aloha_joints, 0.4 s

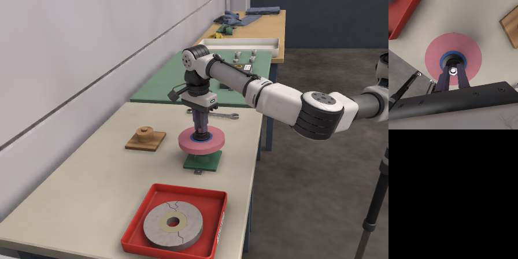R joints -44 98 79 85 -98 -102 87, 803 13 989, 0 0 -100, 78 -63 0, 18. Torso joints 599. Base. Camera 699 854 1467, 13 -86 -50, -99 -11 -7
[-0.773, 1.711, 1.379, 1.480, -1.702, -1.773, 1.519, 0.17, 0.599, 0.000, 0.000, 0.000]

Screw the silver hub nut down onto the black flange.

[-0.775, 1.688, 1.351, 1.483, -1.673, -1.792, 2.506, 0.00, 0.598, 0.000, 0.000, 0.000]
